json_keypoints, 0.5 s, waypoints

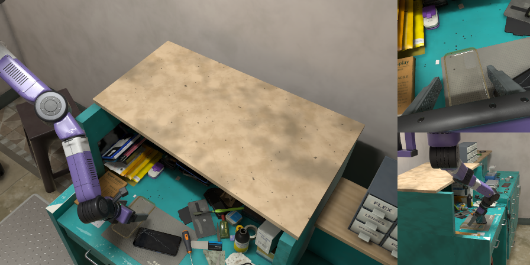R 362 -592 42, 59 1 -80, 1 -100 0, 90. Camera -155 -1248 1339, 55 39 -74, 58 -82 0
{"arm": {"points": [291.1, -592.7, 138.8, 361.7, -536.3, 42.5, 363.2, -646.7, 42.2]}}

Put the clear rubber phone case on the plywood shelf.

{"arm": {"points": [292.0, -593.2, 118.3, 362.0, -536.8, 21.5, 363.6, -647.2, 21.3]}}
